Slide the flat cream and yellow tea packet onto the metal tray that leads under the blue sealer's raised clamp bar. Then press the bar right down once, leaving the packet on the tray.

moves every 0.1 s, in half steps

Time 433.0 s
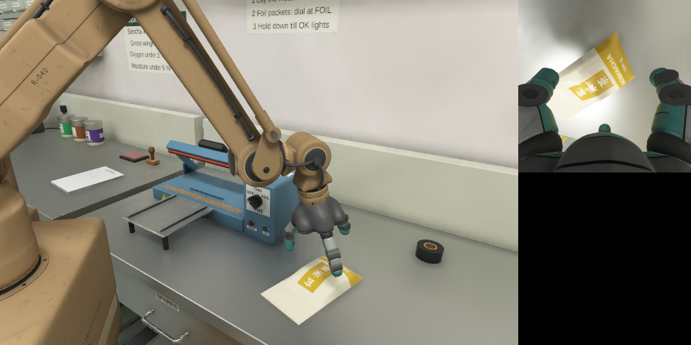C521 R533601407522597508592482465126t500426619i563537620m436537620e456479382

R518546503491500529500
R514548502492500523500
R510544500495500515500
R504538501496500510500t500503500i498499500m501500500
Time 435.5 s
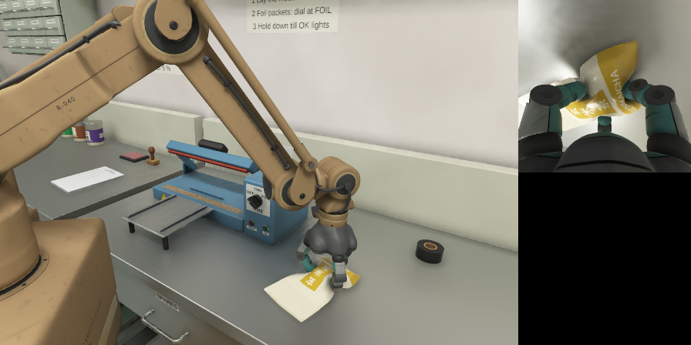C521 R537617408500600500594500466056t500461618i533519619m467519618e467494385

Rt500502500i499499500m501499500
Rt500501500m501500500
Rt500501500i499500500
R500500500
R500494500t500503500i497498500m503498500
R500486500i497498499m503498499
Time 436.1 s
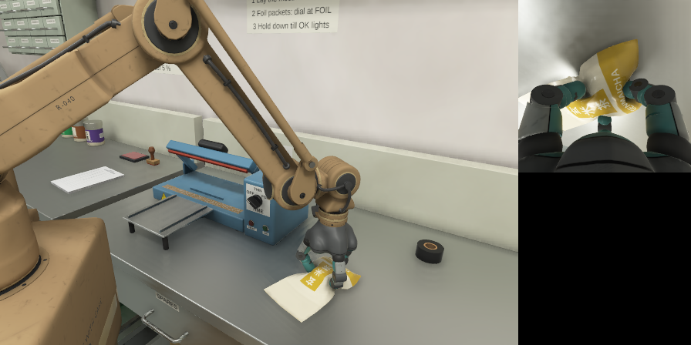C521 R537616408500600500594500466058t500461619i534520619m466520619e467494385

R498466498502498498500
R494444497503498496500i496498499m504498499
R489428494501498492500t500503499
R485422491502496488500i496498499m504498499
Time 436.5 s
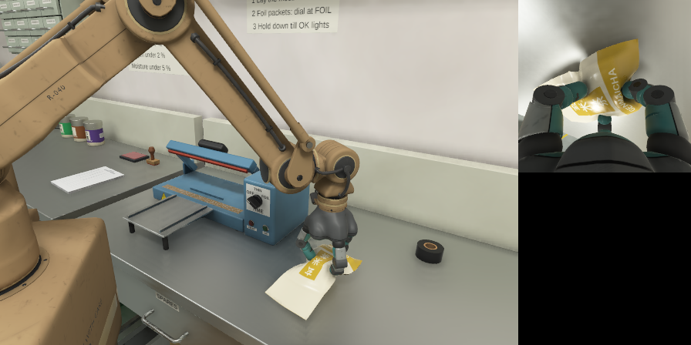C521 R536605407503600501595498468055t500463619i533519619m467519619e462485383

R480416486505492483500
R473412479506490477500i496498499
R471424479506490477500
R476446484505492481500
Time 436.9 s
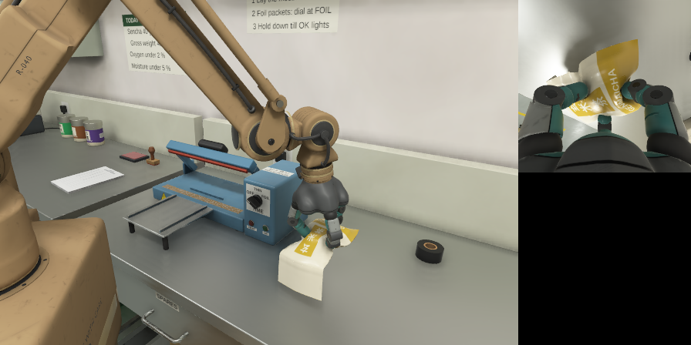C521 R532589404516599505595486473053t500464619i532518619m467519619e447469378

R487470492502494486500m504498499
Rt500502500
hold
hold
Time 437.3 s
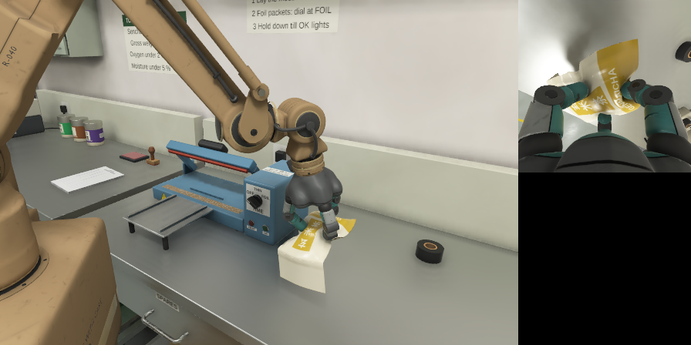C521 R530584403523597507595479476052t500464619i532518619m468518619e443466376

Ri496498499
Rt500503500m504498499
Rt500503499
hold
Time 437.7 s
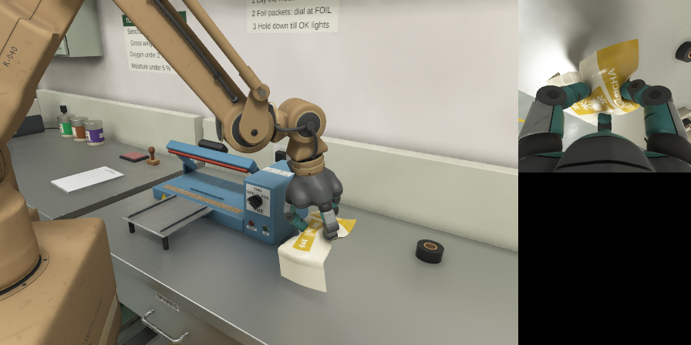C521 R530584403523597507595479476050t500465619i531518619m469518619e443466376

Rt500503499i496498499m504498499
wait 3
Ri496498498m504498498
hold
R492498499500496500500
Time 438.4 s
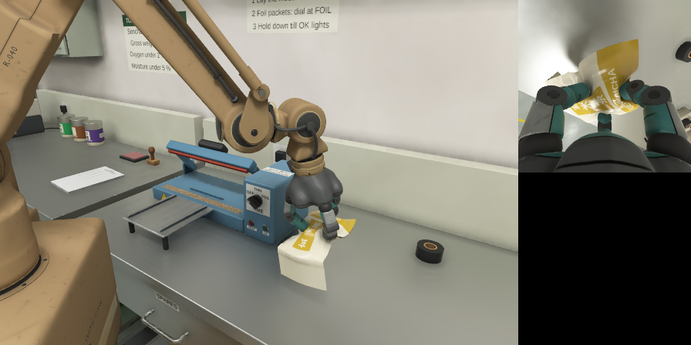C521 R530584403523597507595479476048t500466619i530517619m469518619e443466376

R476496496498488498500m504498499
R459496493494478497500
R444496493493470495500
R436498493493466495500
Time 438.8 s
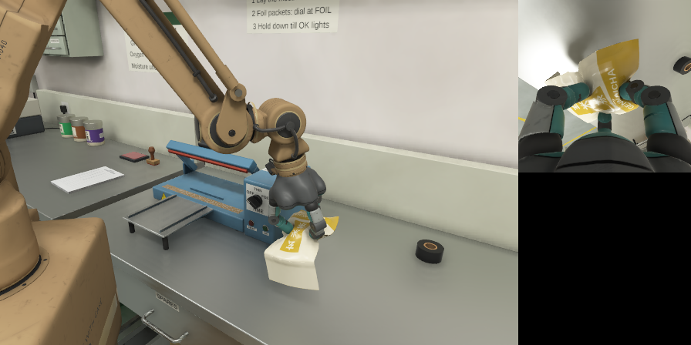C521 R520584401525597508597475494048t500466619i530517619m470517619e438463375

R436498495492464497500
R438498498492464497500
R439498500490464496500
R441498502490464496500
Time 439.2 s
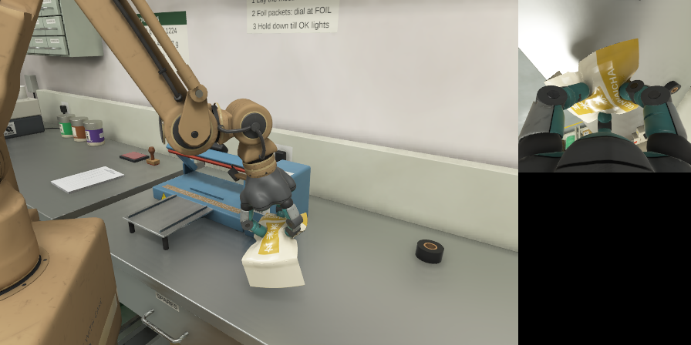C521 R506584401526596508594473523048t500466619i530517619m470517619e431458374

R442500504492464497500
R444500505492464497500
R446500507492464497500
R446500509492464497500
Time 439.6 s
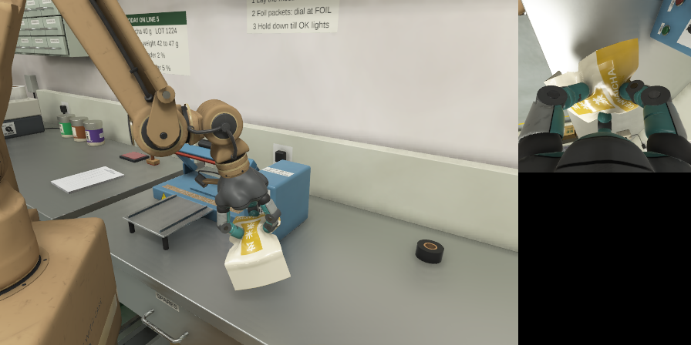C521 R496584402526596510585472545048t500466619i530517619m470517619e425456374

R447500511492462497500
R449500512492464497500
R451500514492464497500
R453502516492464499500
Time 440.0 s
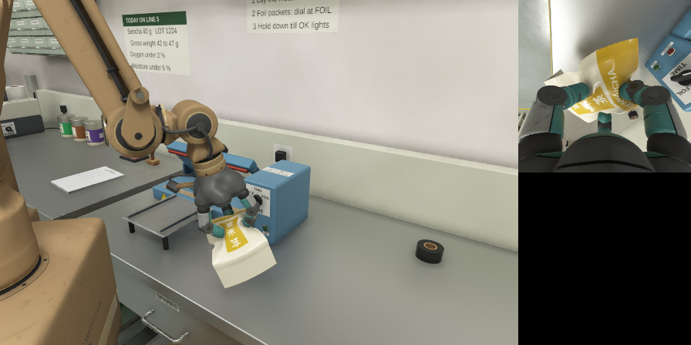C521 R485584405527596512568473569048t500466619i529517619m470517619e420454374

R454502519492464499500i497498499
R456502521492464497500
R458502523494462497500
R458502523494462499500
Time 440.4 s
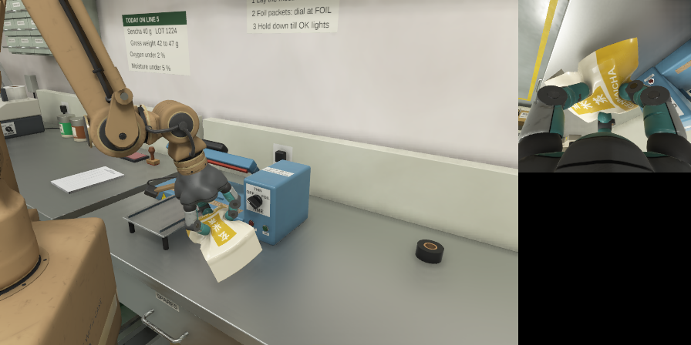C521 R474585410525596514542477588047t500466619i529517619m470517619e417453375

R459504526494464499500
R461504528494464499500
R464504531494464497500
R464504532494462497500t500503499
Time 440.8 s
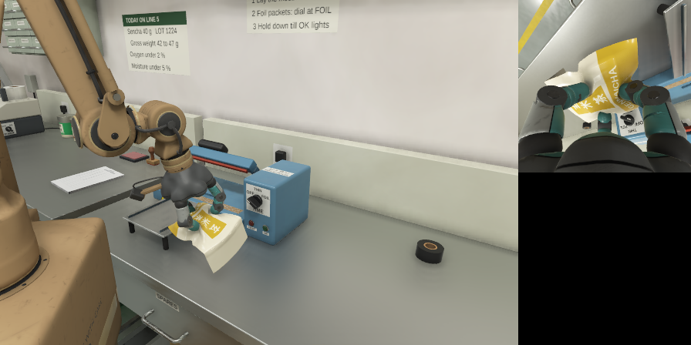C521 R466586416523596516516481597047t500466619i529517619m470517619e415453377

R466504535496462499500
R468504535496462499500
R470504535496464497500
R469504537496464497500
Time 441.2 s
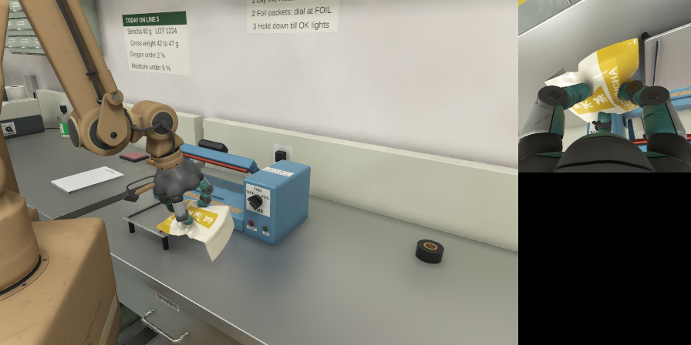C521 R458587424520596518488484598046t500467619i529517619m470517619e414454381

R469504537496462497500
R472504536497462495500
R474502536499464494500
R473500538499464494500
